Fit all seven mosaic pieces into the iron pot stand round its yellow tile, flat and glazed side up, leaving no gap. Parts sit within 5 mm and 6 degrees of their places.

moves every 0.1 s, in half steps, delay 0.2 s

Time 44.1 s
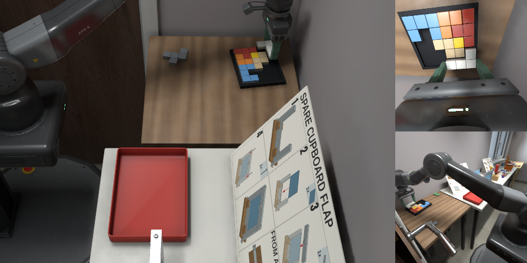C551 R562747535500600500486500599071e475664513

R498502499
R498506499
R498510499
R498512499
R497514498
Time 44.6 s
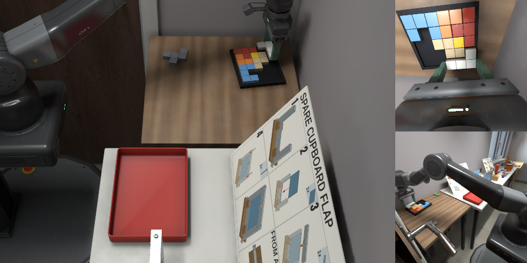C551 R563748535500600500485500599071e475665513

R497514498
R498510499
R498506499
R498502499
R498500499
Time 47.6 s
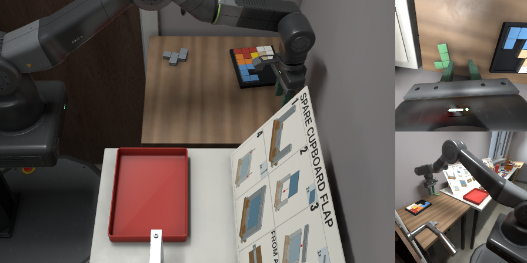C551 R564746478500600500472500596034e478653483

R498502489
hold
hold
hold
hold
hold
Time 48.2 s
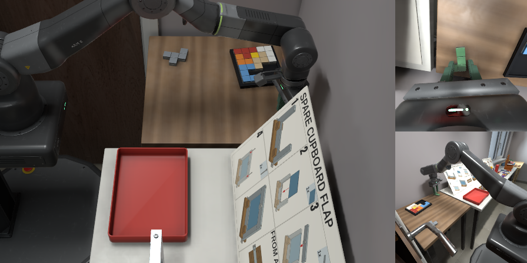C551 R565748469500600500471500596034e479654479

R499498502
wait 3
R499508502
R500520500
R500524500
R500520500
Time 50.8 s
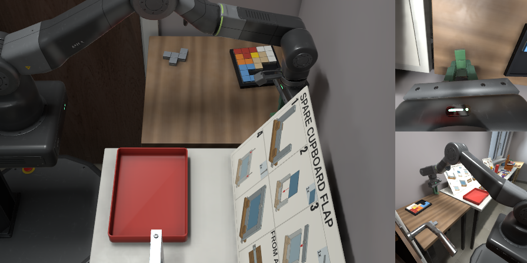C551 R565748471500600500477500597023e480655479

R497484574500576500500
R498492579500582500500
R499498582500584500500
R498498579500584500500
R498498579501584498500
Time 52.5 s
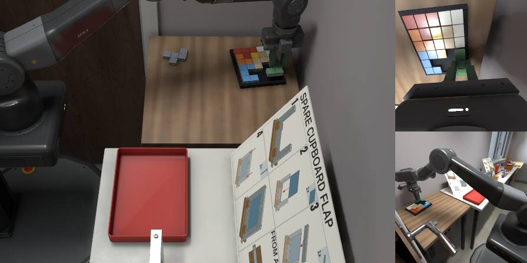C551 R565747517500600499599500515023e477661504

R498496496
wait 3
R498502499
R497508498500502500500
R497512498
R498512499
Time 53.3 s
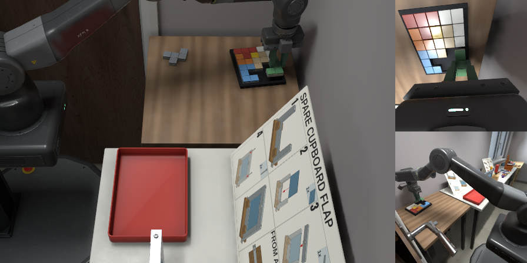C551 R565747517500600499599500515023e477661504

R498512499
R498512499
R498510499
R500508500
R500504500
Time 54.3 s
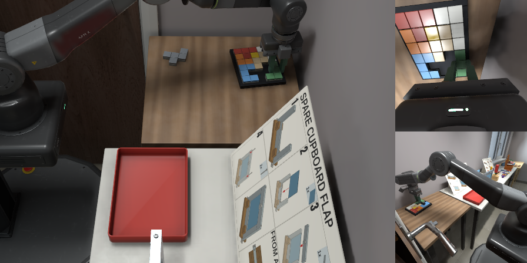C551 R565752517500600500599500515023e478663504

R498500499500500500510
R498500499500500500506
hold
hold
hold
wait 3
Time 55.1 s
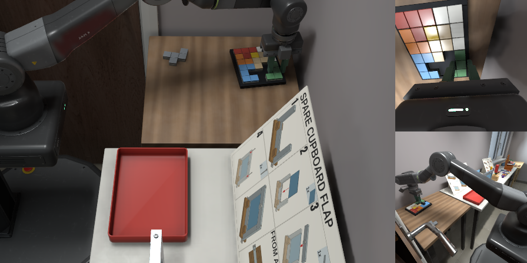C551 R565752517500600500599500515029e478664504

hold
R498484499
R496470499
R486464500500494500500
R473468503500488500529
R451476507501478498500
R428486513500468500500
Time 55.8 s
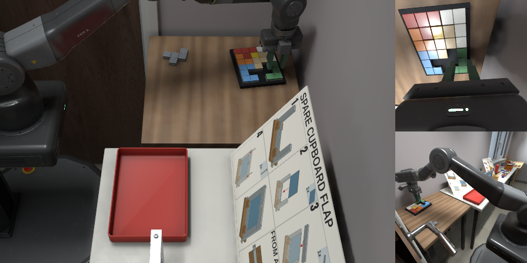C551 R564747517500600500598500517029e477660504

R405492517500458500500
R391496519500450500500
R381498519500446500500
R379498520499444502500
R377498522499444502500
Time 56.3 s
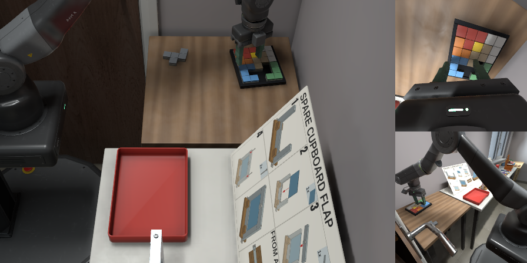C551 R541745521501600500586499551058e464640505

R377498522500444500500
R377498522502444501500
R380500521500446503500
R389506520499448502500
R400510518499454502500
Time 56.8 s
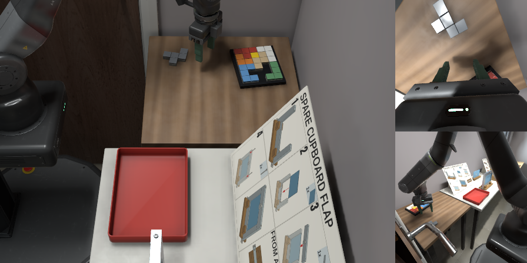C551 R509745527501600500549500587058e446623508

R423512512502466501500
R451510507502478501500
R476506503
hold
R498498499500500500500
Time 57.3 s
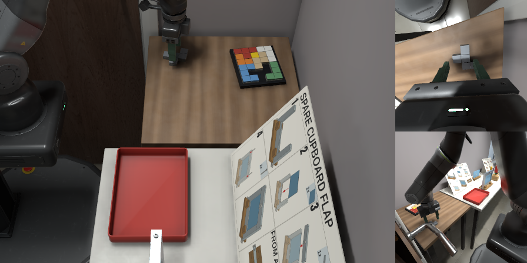C551 R489748531500600500518500598058e435616510

R500498497
R500500497
R500510497
R500520500
R498522499500502500500
R498516499
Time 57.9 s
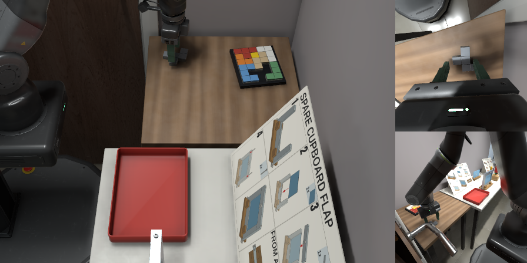C551 R489749531500600500518500598058e435617511

R498512499
R498510499
hold
hold
R498498499500500500460
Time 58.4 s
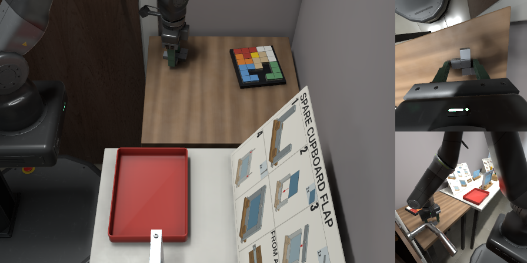C551 R489754532500600500519500598058e438619513

R498498499500500500460
R500498497500500500460
R500498497500500500460
R498498499500500500490
R498498499500500500490
R498498499500500500490
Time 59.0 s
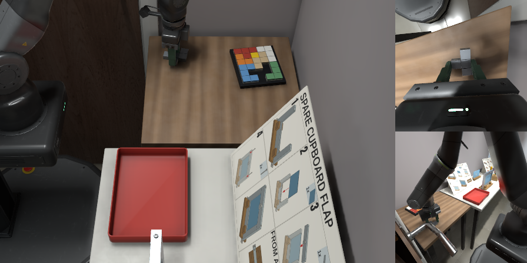C551 R489754531500600500519500598047e438620513

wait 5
R498484499
R502470497
R520460492501496498500
R545458485501492498500
R579462475500488500500
R607470465500484500500
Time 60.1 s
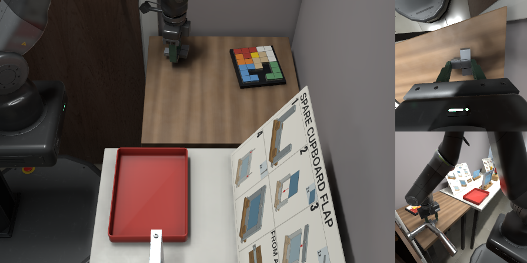C551 R491749531500600500518500598047e436618511

R624484460500482500500
R626494459500482500500
R628498460500482500500
R628498460501480498500
R625504461500480497500
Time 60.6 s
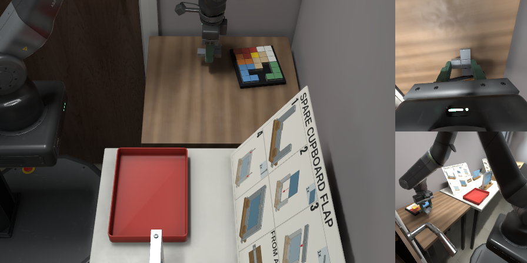C551 R519743523499600500503500600047e449625505

R616512464500482497500
R591516471501488498500
R563514480501492498500
R530506489
R507500497498498499500
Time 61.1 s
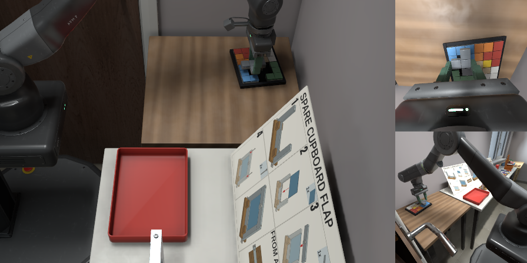C551 R551745513499600500487500599047e470646501

hold
hold
hold
hold
R500502500
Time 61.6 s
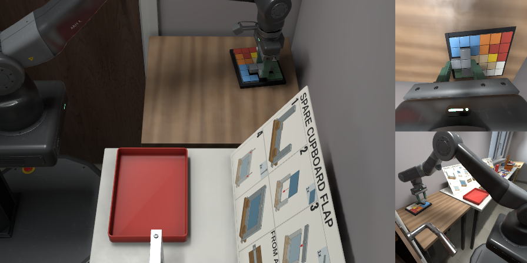C551 R554746512500600499485500599047e471647501

R500508500
R498512499
R497510500
R498508499
R498508499
R498506499
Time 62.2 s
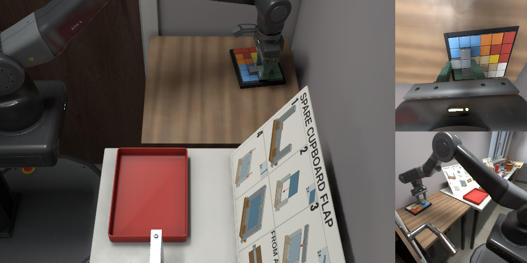C551 R554749512500600499485500599047e471648501

R498504499
hold
R498498499
hold
hold
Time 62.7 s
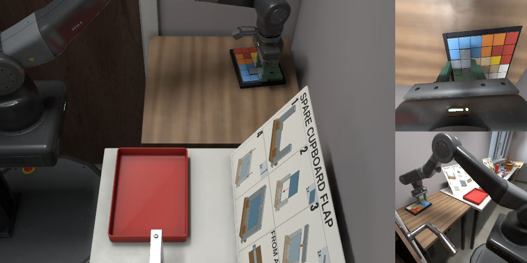C551 R554750512500600500485500599047e472649502

R498498499501500498510
R498498499501500498506
hold
hold
hold
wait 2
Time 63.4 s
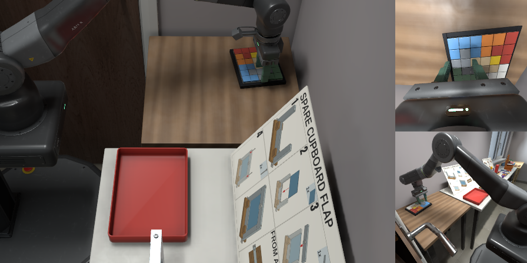C551 R554750512500600500485500599053e472649501

hold
R498484499
R497468498
R491452496502500490500
R480442493503500478527
R462426491506500467500
R446422487506500460500
R431424483507500456500
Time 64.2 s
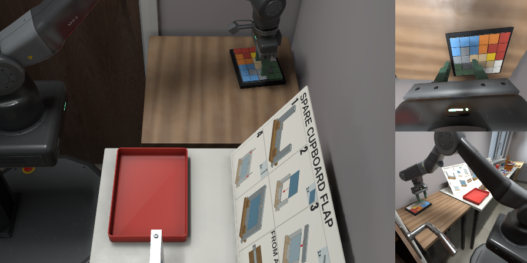C551 R552742512508600501485500599053e466640500

R425430482505500457500
R432442482505500465500
R446460487505500472500
R471480492
R490492498501500496500
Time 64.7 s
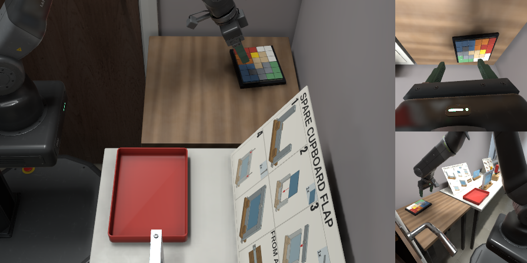C551 R534722507546589507485500599080e435611492

hold
R498500499
hold
hold
hold
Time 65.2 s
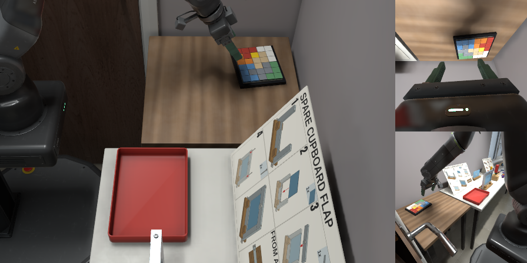C551 R532720507549587508485500599080e434610492

hold
hold
hold
hold
hold
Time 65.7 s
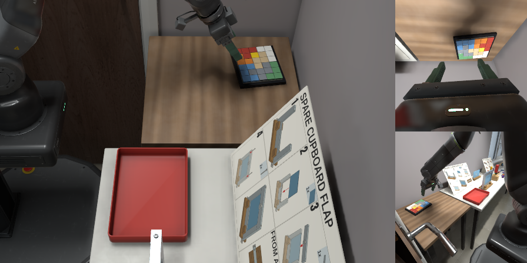C551 R532721507549587508485500599080e434610492

done
